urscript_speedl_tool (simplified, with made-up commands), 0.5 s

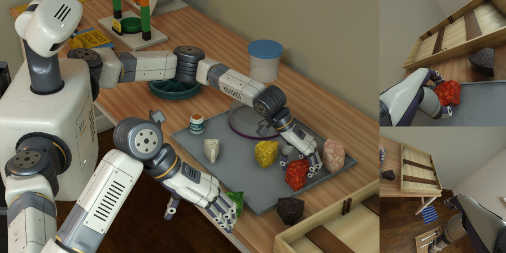R 11 823 825, 0 100 0, 100 0 -10, 96, tips 15 -12 123, 21 106 124, 4 106 125, -13 107 122, -28 104 102. L 298 1106 1289, 0 100 -1, -90 1 44, 55, tips 15 -10 125, 24 -80 125, 6 -80 126, -10 -40 67, -21 -39 60. Base. Camera 1156, 0 59 81, 100 1 0

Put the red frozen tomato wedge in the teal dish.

right: speedl(in_tool([0.000, 0.000, 0.000, 0.00, 0.00, 0.00]), a=5)
right: rq_move(0)
right: set_thumb([0.000, 0.000, 0.000])
right: set_index([0.000, 0.000, 0.000])
right: set_middle([0.000, 0.000, 0.000])
right: set_ring([0.000, 0.000, 0.000])
right: set_little([0.000, 0.000, 0.000])
left: speedl(in_tool([-0.002, 0.000, -0.025, 0.00, 0.00, 0.00]), a=5)
left: rq_move(158)
left: set_thumb([0.002, -0.047, -0.009])
left: set_index([-0.002, 0.023, -0.005])
left: set_middle([0.000, 0.022, -0.007])
left: set_ring([0.000, 0.000, -0.011])
left: set_little([0.002, 0.000, -0.010])
set_base([0.000, 0.000, 0.000])
